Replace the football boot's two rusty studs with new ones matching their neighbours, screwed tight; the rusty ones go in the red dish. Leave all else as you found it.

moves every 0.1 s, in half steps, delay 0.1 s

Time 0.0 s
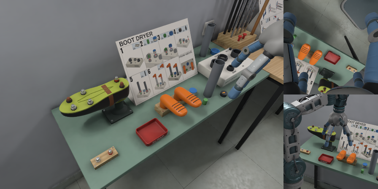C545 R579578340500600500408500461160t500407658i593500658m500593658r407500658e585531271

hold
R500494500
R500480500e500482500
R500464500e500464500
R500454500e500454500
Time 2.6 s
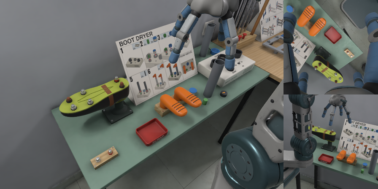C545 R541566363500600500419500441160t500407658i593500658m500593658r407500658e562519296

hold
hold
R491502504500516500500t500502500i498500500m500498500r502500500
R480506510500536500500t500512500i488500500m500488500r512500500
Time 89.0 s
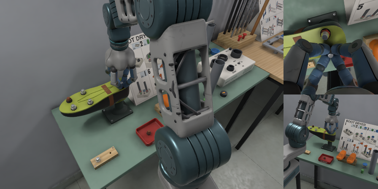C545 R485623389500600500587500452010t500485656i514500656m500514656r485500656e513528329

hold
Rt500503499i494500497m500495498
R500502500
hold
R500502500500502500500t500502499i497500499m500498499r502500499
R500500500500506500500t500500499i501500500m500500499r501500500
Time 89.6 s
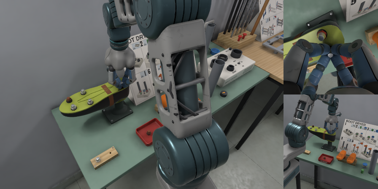C545 R485623389500600500583500445009t500485656i514500656m500514656r485500656e513528329

R500500500500506500500t500498500i502500500m500502500r498500500
R500498500t500496500i504500500m500504500r496500500
R500490500
R500476500t500498500i503500500m500503500
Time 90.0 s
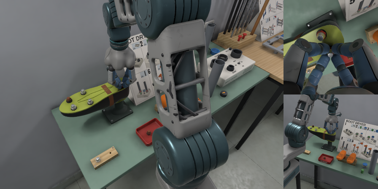C545 R485622389500600500582500442015t500482656i517500657m500516656r483500656e513528329

R489462496500498500500t500498501i503500501m500503501r498500501
R474454489500496500500t500498501m500503501r498500501
R450462477499490498500m500503501r498500501e486498485
R426480468499484498500i501500500
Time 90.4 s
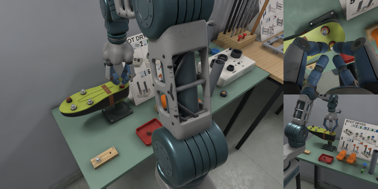C545 R481614387500600500583501444021t500480657i520500657m500520657r480500657e512526325

R412496463500482500500t500499500i501500500
R406500458500482500500r499500500
R408500457500482500500
R409500458500480500500
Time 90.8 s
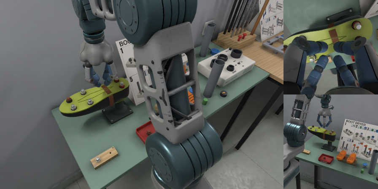C545 R463613379500600500590500455023t500479657i521500657m500521657r479500657e502528323

R407502459500480500500
R407504459500482500500
R425516466498484501500
R452538479500490503500
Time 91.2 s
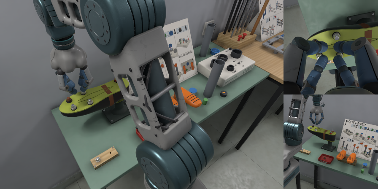C545 R444614370501600500595499468023t500479657i521500657m500521657r479500657e491531321

R477548490501496502500
R492542496
R499526498
R501510502
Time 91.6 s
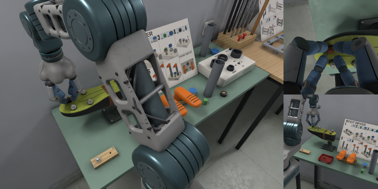C545 R439623368500600500596500471023t500479657i521500657m500521657r479500657e488533322

hold
hold
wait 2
Rt500504500i495500500m500495500r505500500
hold
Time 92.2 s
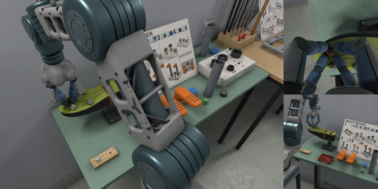C545 R439623369500600500596500471023t500479657i521500657m500521657r479500657e488533322

Rt500504500i495500500r505500500
Rt500504500i495500500m500495500r505500500
Rt500504500i495500500m500499500r505500500
Rt500502500i495500500m500501500r500500499
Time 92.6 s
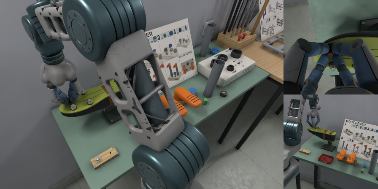C545 R439623368500600500596500471014t500484657i515500658m500517658r484500658e488533322

Rt500505497i491500495m500489495r510500495
Rt500504497i492500495m500490495r509500495
R502504499
R500510500i494500496
R500510500500476500500i494500497m500493497
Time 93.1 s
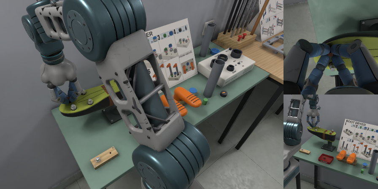C545 R439623369500600500596500471010t500486656i513500657m500515657r485500657e488533322

R500510500500434500500
R500510500499402498500
R500510500499392498500t500502500
R500510500499390498500e511508514
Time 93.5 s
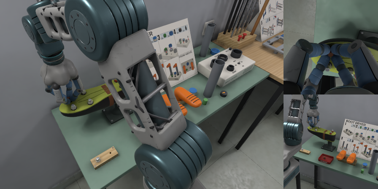C545 R439623368500600501598500521010t500486656i514500657m500515657r485500657e489533323

R500510500500390500500
R501510502498390501500t500502499
R501510502499390498500
R501510502499390498500
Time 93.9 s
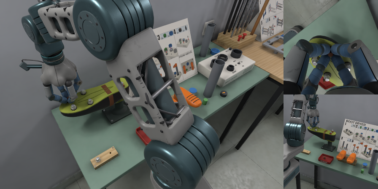C545 R439623368500600500554500584010t500486656i514500657m500515657r485500657e491534325

R500510500499390498500
R501510502500390500500
R501510502500392500500
R501510502499392498500
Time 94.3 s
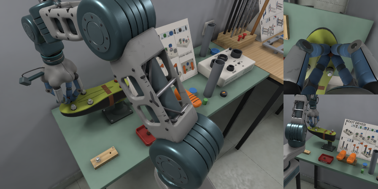C545 R439623368499600501468499595010t500486656i514500657m500515657r486500657e493535326

R501510502499390498500
R501510502499390498500
R501510502500392500500
R501510502500392500500
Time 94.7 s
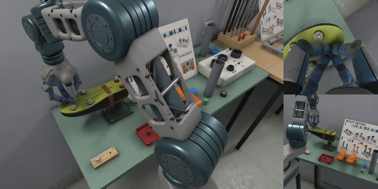C545 R439623368500600500410500544010t500486656i514500657m500515657r486500657e494536327

R501510502500390500500e506514511
R498512501500390497500
R500510503502390499500
R501510502500392500500
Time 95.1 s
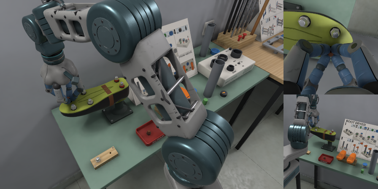C545 R439623368500600500406500467010t500486656i514500657m500515657r486500657e495537328

R501512502499392498500
R500512503499390498500
R498512501500390500500
R500508500500406500500i492500496
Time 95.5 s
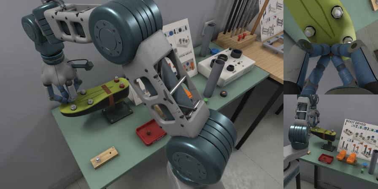C545 R439623368500600500448500414010t500486656i514500657m500515657r486500657e496539329

R500504500500434500500
R498502501500462500500
R500502500500484500500
hold
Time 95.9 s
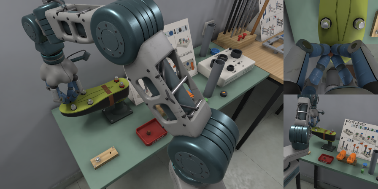C545 R439623368500600500488500401010t500486656i514500657m500514657r486500657e496539329

hold
R500500500500502500500t500501499i496500498m500497498r504500498
R500498500500506500500t500501500i501500500m500501500r499500500
R500498500500514500500t500498500i502500500m500502500r498500500
R500498500500528500500t500497500i503500500m500503500r497500500
